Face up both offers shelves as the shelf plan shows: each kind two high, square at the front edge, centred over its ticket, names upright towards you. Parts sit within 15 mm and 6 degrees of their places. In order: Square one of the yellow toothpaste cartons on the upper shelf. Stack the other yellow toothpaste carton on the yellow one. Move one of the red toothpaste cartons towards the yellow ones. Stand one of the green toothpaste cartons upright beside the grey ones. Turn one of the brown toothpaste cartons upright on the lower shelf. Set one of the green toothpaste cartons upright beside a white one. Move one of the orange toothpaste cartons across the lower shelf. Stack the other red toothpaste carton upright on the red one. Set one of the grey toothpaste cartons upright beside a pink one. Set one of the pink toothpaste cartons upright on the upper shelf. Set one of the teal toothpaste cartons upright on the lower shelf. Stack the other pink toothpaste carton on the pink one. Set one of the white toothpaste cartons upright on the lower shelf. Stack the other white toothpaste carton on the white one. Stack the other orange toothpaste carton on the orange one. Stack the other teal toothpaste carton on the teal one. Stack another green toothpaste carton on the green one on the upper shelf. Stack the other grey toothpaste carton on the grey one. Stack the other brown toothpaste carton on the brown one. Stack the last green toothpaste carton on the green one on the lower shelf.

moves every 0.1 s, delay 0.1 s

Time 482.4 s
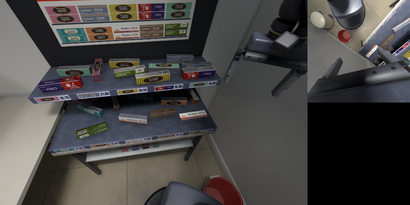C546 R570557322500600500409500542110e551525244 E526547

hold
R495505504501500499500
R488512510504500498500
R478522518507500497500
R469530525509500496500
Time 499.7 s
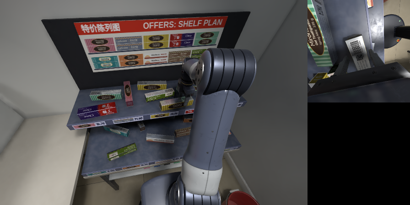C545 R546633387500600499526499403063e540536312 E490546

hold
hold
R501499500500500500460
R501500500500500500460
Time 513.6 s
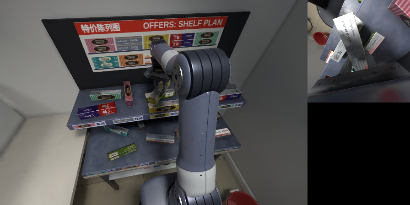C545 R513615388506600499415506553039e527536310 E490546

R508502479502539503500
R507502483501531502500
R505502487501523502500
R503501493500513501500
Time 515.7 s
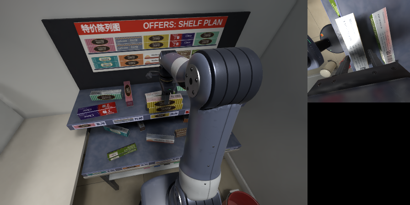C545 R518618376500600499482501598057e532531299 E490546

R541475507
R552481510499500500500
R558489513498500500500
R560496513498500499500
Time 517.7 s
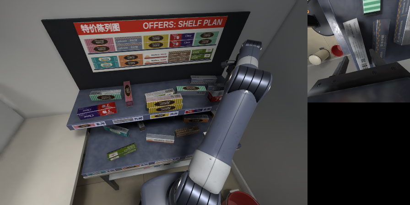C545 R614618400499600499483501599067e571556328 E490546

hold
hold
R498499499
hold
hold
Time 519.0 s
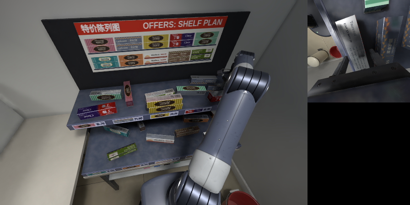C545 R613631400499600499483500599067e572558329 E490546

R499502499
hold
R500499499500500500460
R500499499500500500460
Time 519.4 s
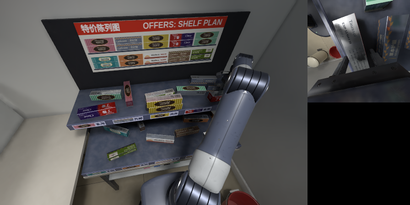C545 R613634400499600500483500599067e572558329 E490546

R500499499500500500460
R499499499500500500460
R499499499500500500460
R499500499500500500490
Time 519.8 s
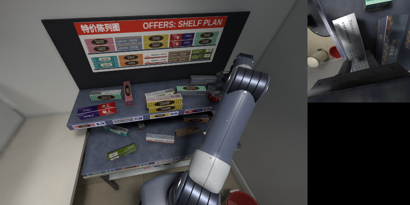C545 R613634400499600499483500599044e572558329 E490546

R500500499500500500490
R500500499500500500490
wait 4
R496492498
R490486496
R477485492
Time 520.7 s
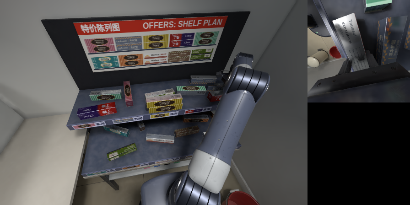C545 R612632400499600499483501599043e571558329 E490546

R464488488
R451491485
R443494482
R445496482
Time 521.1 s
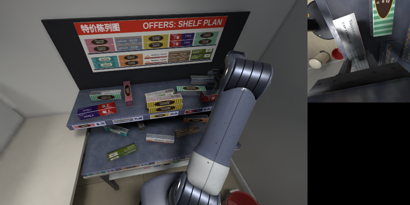C545 R595628395500600500483500599043e563548323 E490546

R451497484
R461499487
R472500491500499500500
R485500495
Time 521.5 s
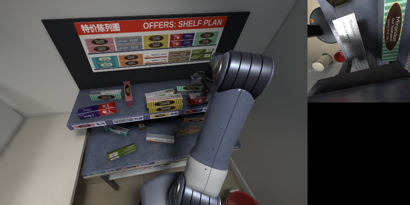C545 R576628388500600499483501599043e552539315 E490546

R495499498
hold
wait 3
R501499499
hold
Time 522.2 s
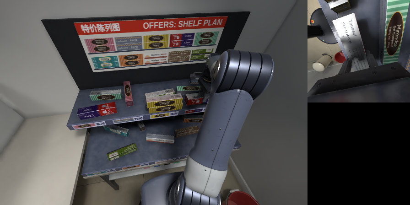C545 R574628388500600499482500598043e550538313 E490546

R501499499
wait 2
R492502497
R484506494
R487510495
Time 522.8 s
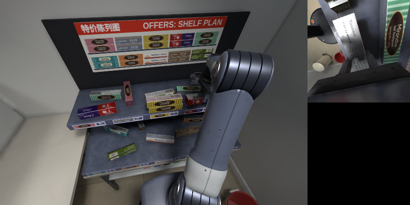C545 R573629387500600499482500598043e550538313 E490546

R494512498
R499509499
R500504499500500500518
hold
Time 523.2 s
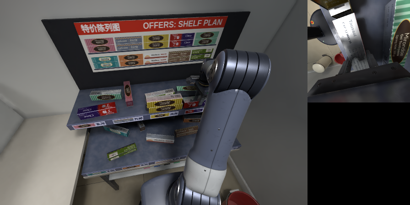C545 R569633386500600499482501598043e549538313 E490546

hold
hold
hold
hold
R500487499
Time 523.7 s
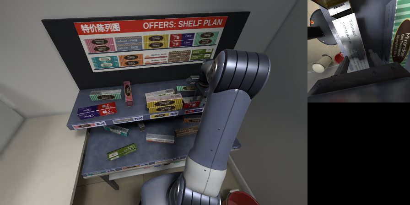C545 R569634386500600499482501598061e549538314 E490546

R499474500500501499508
R497465503499502495500
R494465509498503490500
R489472525499505487500
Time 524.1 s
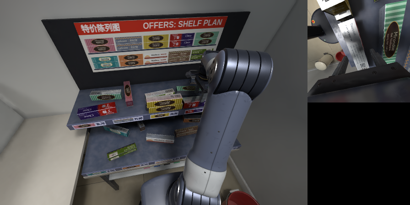C545 R568622388505600498484502599069e547536311 E490546

R486481540501507484500
R485493547503508484500
R487501545504507486500
R493509532503504491500
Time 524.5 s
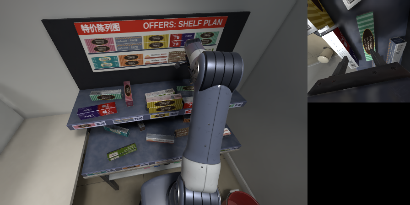C545 R562616404527596499496503600069e541542321 E490546

R498513517502502495500
R500509506
hold
hold
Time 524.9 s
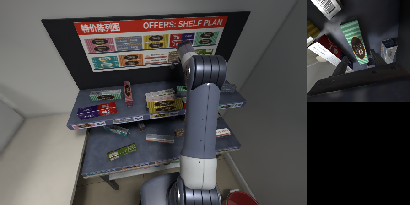C545 R561620411534594500499501600069e539548329 E490546

R503511501
R505523503
R506528503
R506528501
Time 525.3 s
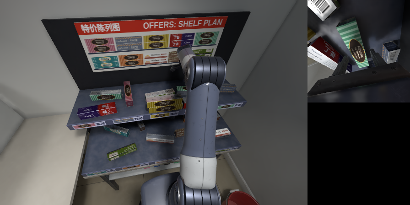C545 R562626413534594500499501600069e539549331 E490546

R505523499
R504516498
R502508498
hold
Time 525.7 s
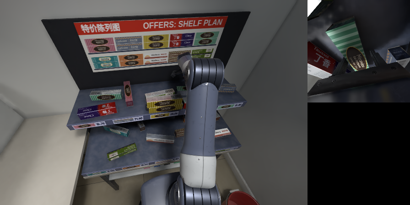C545 R564635413534594500499500600069e540552333 E490546

hold
R500499499500500500460
R500499499500500500460
R501499499500500500460
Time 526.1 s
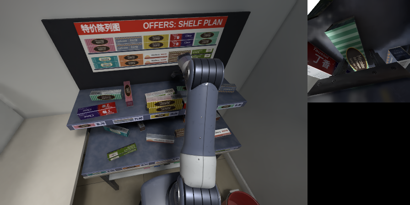C545 R564636413534594500499501600063e540552333 E490546

R501499499500500500460
R500499499500500500460
R500499499500500500490
R500499499500500500490
R500499499500500500490
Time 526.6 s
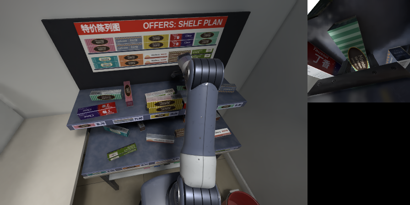C545 R564636413534594500499501600045e540552334 E490546

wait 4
R500490498501500502500
R499482498502501505500
R498477497504502512500
R496478496506504518500
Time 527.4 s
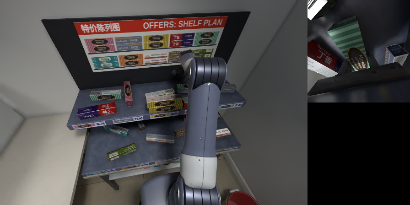C545 R564631412528596501500499600045e541551332 E490546

R495478494507505524500
R493478493508505528500
R493478494508506529500
R493480494507506529500
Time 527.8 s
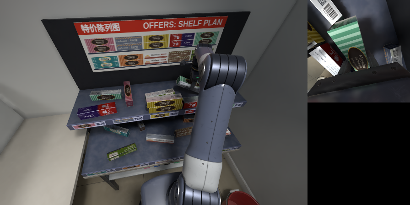C545 R561622410492599511509490599045e547545325 E490546

R493483493506505530500
R494484493506505530500
R495487494505505527500
R495491495504504524500
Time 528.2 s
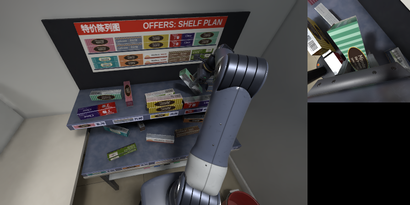C545 R558615408453585522522488597045e555543320 E490546

R496494496503502520500
R498495496502502516500
R499497497501501509500
hold
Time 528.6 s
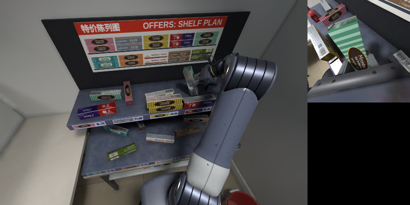C545 R557612407432569527529492595045e561545319 E490546

hold
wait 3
R499499498
hold
hold
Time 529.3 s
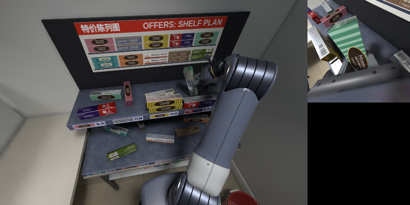C545 R556613407432568526529492595045e561545320 E490546

hold
R499497498501501506500
R498496497502501513500
R498496495503502518500
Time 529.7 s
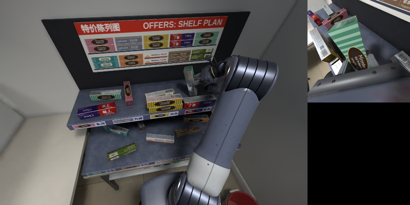C545 R556612406428564528530493595045e562545320 E490546

R497496495503502520500
R498499495502501519500
R498504496502501516500
R499509497501500510500
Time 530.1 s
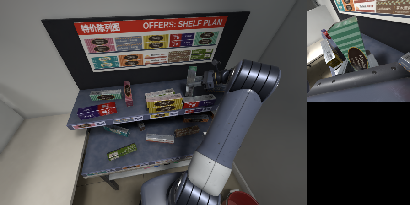C545 R555612405414541531533499594045e567549322 E490546

R499512498500500505500
R499510499500500502500
R499504499500500501540
R500501499
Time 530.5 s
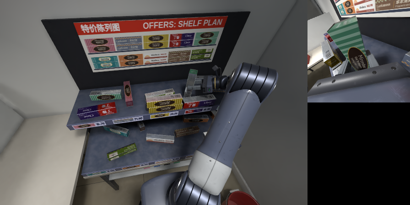C545 R555616404411534532534501594046e570552324 E490546

hold
hold
hold
hold
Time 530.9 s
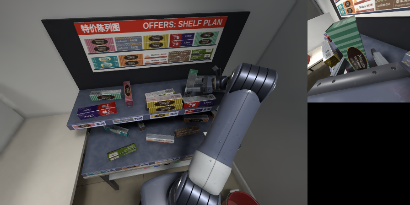C545 R555616404411534531534501594081e570552325 E490546

R500499498500499498500
R502497498498495493500
R505495497496490486500
R506494497495486480500
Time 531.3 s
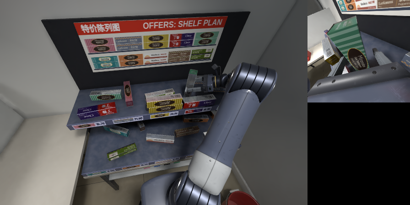C545 R555616404412541526529501596085e569552325 E490546

R505493498495484477500
R503492499497483475500
R502492500498482474500
R501491500500482474500
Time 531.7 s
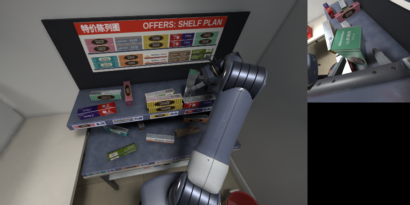C545 R558613403429570503504500600085e565552327 E490546

R500492500502482474500
R499492499504481474500
R497493499505481473500
R497495499507482474500
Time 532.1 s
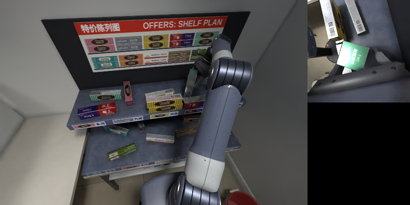C545 R558610404463592491476500597085e556551329 E490546

R497495498509482474500
R497496497511481475500
R496497497513481476500
R497499497515481476500
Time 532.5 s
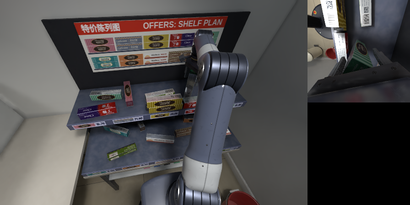C545 R556609403502600501450500587085e545542321 E490546

R498500496517481478497
R499501497518482480500
R501501498519482481496
R502502499520482482500
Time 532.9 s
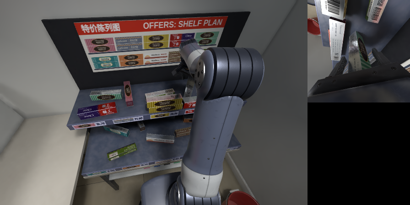C545 R556609403529591531428500569080e538533306 E490546

R502503499521482484495
R502502501520484487500
R502502502518486490496
R502502503515489493500
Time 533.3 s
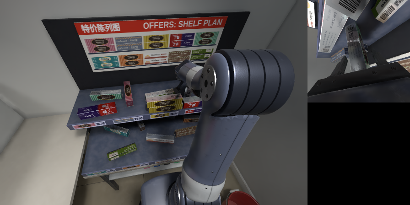C545 R557610403536568564413500549071e536529293 E490546

R501502502511492495497
R501501502508494496500
R501500502506495497500
R502500502505496498500
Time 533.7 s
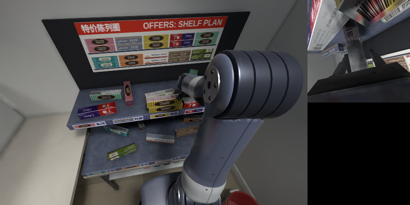C545 R557611404532555577407500538068e537528291 E490546

R502500502505497498460
R501501501503498499460
R500500500501499500460
R500499500500500500460
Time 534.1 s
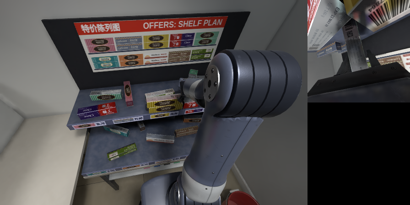C545 R557612405529550581406500534046e537529292 E490546

R500499500500500500460
R500499500500500500490
R501499499500500500490
R501499499500500500490
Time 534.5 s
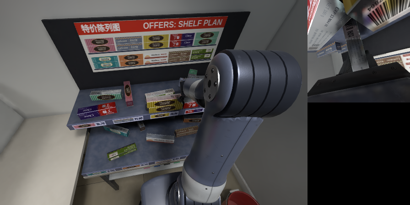C545 R557612405529550581406500534041e537529292 E490546

hold
R500499500
hold
hold
hold
